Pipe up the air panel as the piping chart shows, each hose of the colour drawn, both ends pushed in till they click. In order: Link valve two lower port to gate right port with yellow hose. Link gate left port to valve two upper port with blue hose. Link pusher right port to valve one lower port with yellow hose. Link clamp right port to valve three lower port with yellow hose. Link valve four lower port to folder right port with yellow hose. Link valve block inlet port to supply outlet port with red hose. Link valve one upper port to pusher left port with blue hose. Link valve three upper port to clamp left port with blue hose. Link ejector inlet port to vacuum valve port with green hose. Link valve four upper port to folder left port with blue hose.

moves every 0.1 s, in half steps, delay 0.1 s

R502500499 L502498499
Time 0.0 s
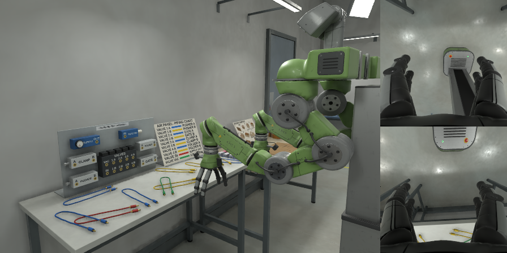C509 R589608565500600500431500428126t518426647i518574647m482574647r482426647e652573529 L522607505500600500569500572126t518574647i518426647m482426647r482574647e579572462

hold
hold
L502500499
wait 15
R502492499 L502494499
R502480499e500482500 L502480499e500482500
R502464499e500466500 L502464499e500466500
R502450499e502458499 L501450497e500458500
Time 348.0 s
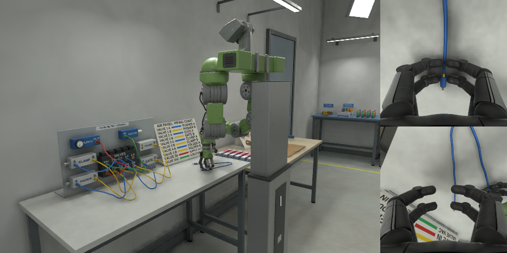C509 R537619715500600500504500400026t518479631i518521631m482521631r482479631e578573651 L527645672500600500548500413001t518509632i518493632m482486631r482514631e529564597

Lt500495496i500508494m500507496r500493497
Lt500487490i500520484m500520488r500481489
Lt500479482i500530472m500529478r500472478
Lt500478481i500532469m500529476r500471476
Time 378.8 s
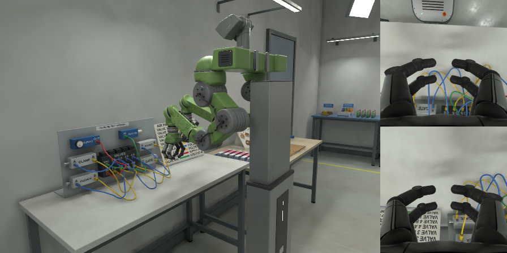C509 R502590643500600500435500424026t519479630i518521630m482521631r482479631e569551612 L484600586500600500437500423026t518521631i518479631m482479631r482521631e528561527

B437500500
B439500500
L497500504 B444499501
B452499501
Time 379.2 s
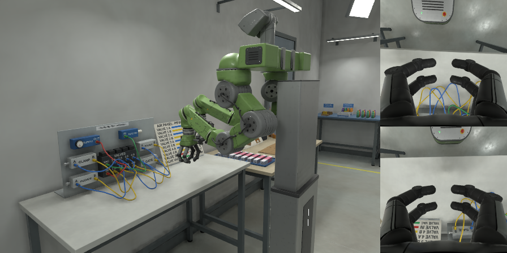C509 R519590628500600500435500424026t519479630i518521630m482521631r482479631e583552600 L501600571500600500437500423026t518521631i518479631m482479631r482521631e543561515

B463500500
B475500500
B489500500
hold
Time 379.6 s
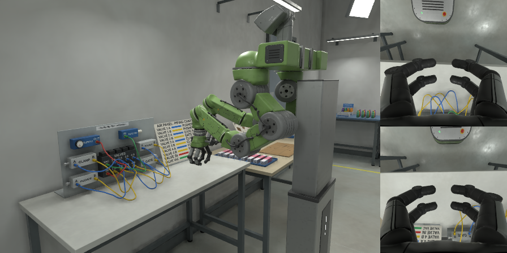C509 R531589618500600500436500424026t519479630i518521630m482521631r482479631e596552589 L513599561500600501437500422026t518521631i518479631m482479631r482521631e556561505

hold
hold
hold
hold
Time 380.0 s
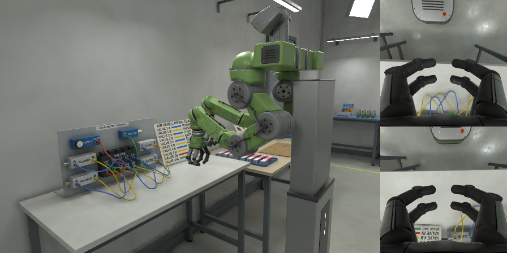C509 R529591620500600499435500424026t519479630i518521630m482521631r482479631e596552589 L511601563501600500437500422026t518521631i518479631m482479631r482521631e556561504

hold
hold
hold
hold
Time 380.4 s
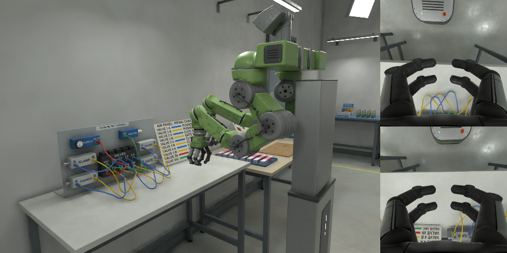C509 R530590619500600500436500424026t519479630i518521630m482521631r482479631e596552589 L512600562500600500437500422026t518521631i518479631m482479631r482521631e556561504

hold
hold
hold
hold
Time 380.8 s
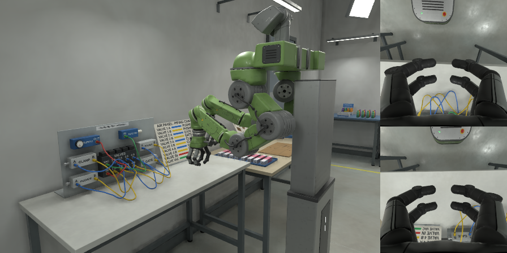C509 R530590619500600500435500424026t519479630i518521630m482521631r482479631e596552589 L511600563500600500437500422026t518521631i518479631m482479631r482521631e556561504

hold
hold
hold
hold
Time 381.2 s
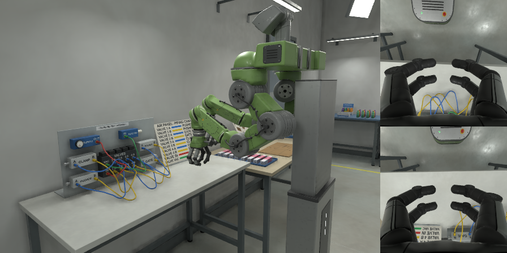C509 R530590619500600500436500424026t519479630i518521630m482521631r482479631e596552589 L512600562500600500437500422026t518521631i518479631m482479631r482521631e556561504

hold
hold
hold
hold
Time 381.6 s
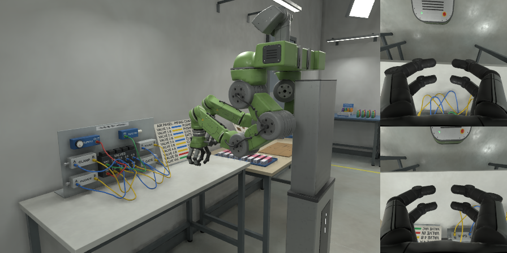C509 R530590619500600500436500424026t519479630i518521630m482521631r482479631e597552589 L512600562500600500437500422026t518521631i518479631m482479631r482521631e556561504

done
